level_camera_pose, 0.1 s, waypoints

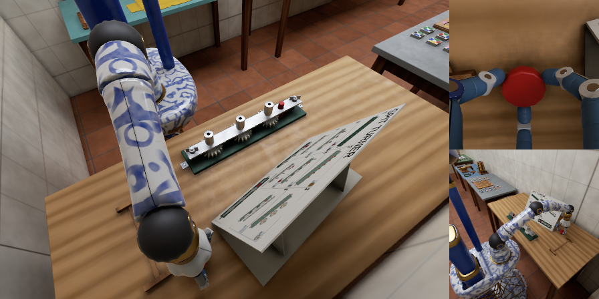R -92 549 72, 0 100 0, 100 0 -7, 48, tips 0 -33 146, 27 16 147, -28 16 147. Base. Camera 1423, -4 82 57, 100 5 0
R477637268500600500600500493048t500500500i500500500m500500500 B500500500

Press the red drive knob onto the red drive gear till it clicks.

R477636268500600500600500494031t500509497i488493495m512493495
